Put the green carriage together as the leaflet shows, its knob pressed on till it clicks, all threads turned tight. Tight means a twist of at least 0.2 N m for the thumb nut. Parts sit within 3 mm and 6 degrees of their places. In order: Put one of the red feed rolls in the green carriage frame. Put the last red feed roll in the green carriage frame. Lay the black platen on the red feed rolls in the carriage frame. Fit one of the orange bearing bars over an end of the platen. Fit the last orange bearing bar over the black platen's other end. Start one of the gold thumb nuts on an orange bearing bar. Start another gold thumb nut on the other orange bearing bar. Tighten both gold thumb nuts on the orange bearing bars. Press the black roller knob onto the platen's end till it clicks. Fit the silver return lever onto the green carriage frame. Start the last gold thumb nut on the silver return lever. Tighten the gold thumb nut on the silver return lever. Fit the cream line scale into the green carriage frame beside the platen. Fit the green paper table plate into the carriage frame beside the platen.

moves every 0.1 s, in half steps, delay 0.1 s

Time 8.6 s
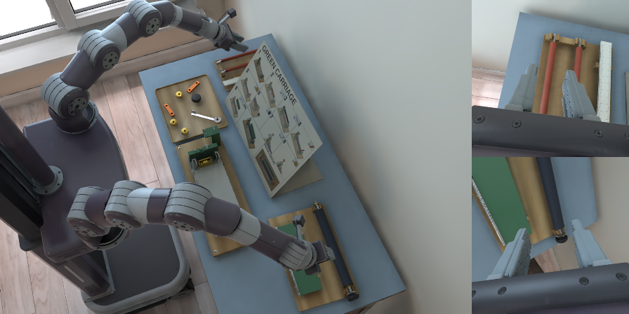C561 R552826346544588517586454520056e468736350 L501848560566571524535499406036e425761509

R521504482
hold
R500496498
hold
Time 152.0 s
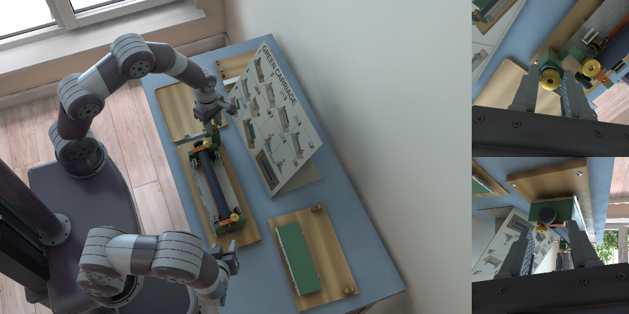C561 R484834361512569572404525491046e466727321 L475837461510599494445500416031e431726444

L500498500502390500500
L498498498500432500500
hold
hold
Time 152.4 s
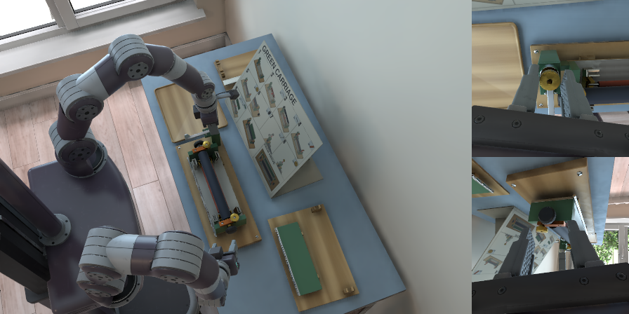C561 R484834361512569572404525491046e465727321 L476836461511599501516499401031e431724442

L498500500500500500500
hold
hold
L498498498500550500469
L498498498500600500500
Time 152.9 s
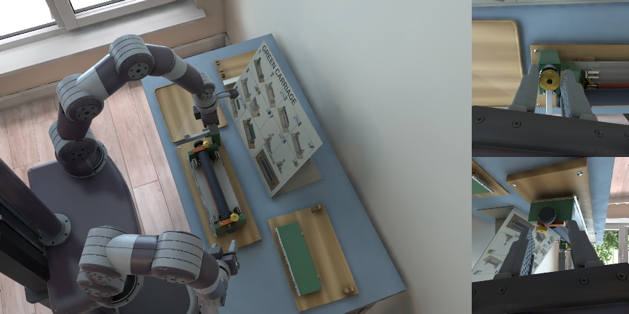C561 R484834361512569572404525491046e466727321 L476837461511599501517499401031e431724442

L498498498500616498500
L498498498500618498500
L498498498500618500500
L498498500498618500500
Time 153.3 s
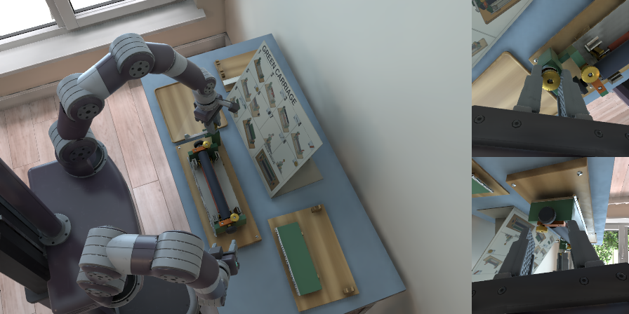C561 R484834361512569572404525491046e465727321 L475837461509599494440501420024e431726444

L498498500498618498500
L498498500500618498500
L498498502500618498500
L500498502500616498500
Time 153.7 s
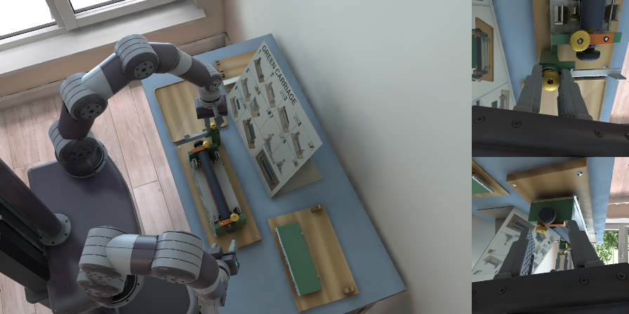C561 R484834361512569572404525491046e465727321 L475837461501599489400500497024e434728445

L500498502500616498500
L500498502500618498500
L500498502500618498500
L502498502500618498500
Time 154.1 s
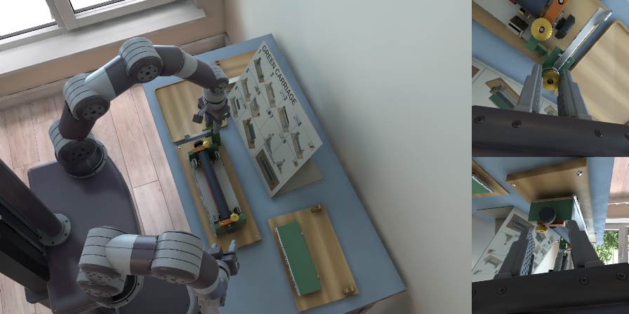C561 R484834361512569572404525491046e465727321 L475837461492599493435500576024e436730444

L502498502498618498500
L502498502498616498500
L502498502498616498500
L502498500498618498500
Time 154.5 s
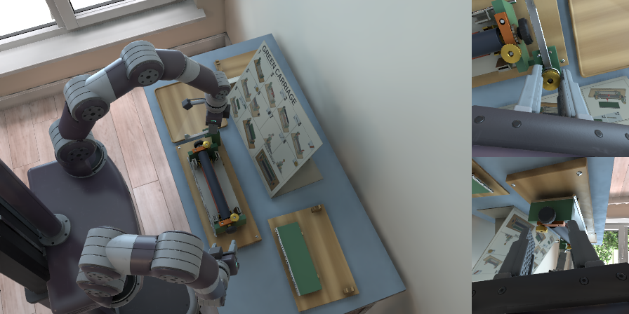C561 R484834361512569572404525491046e466727321 L475837461490599502519500598024e437730442

L502498500497618496500
L502498500498618498500
L502498500500618498500
L502498500500618498500
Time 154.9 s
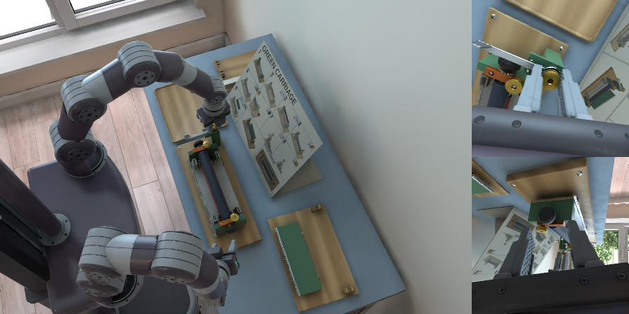C561 R484834361512569572404525491046e466727321 L475837462496600509588500547024e435728440

L502498498498618498500
L500498498498600498500
L500498498500518500500
L500498498502430500510
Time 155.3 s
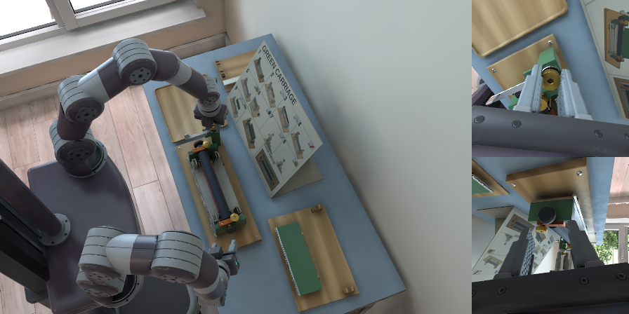C561 R484834361512569572404525491046e466727321 L475837462504600509594499465024e433725440

L500498498502390500507
L498498498500382500500
L496498501500382500500
L496498501500382500500
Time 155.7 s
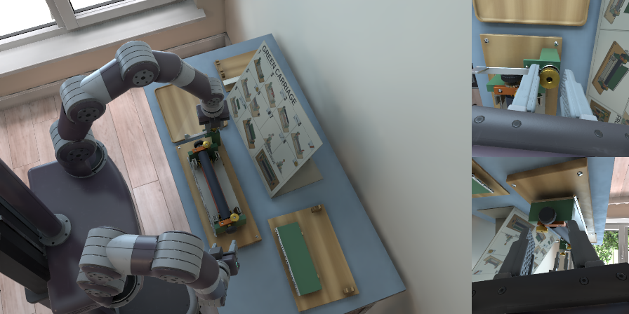C561 R484834361512569572404525491046e466727321 L475837461498600509595499532031e435727439

L498498500502382502500
L498498500500382502500
L498498498500384500500
L498500498500384500500
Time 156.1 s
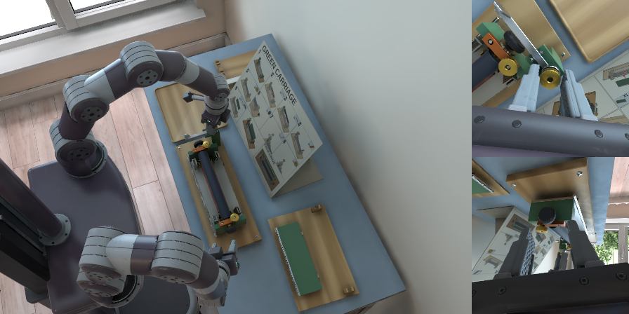C561 R484834361512569572404525491046e465727321 L475837461491600503534500594031e437729441

L498500500500382500500
L498498500500382500500
L498498498500384502500
L498498498500384502500
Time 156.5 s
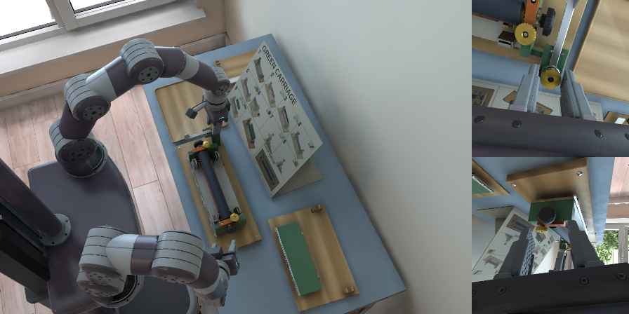C561 R484834361512569572404525491046e465727321 L475837461492600494448501585031e436730444

L500498498502384500500
L500498498502382500500
L498498498500382500500
L498498500500384500500
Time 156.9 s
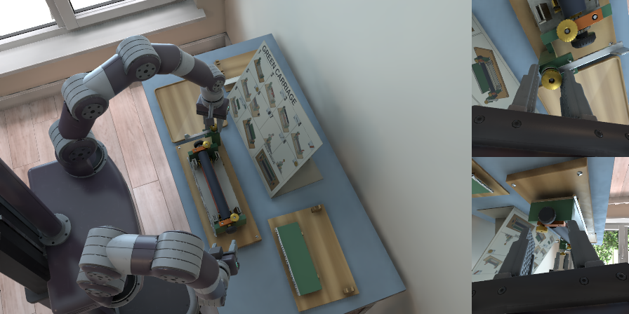C561 R484834361512569572404525491046e465727321 L475837461499599490401501513031e434729445

L500500500500384500500
L500498500500384500500
L498498500500382502500
L498498500500382502500
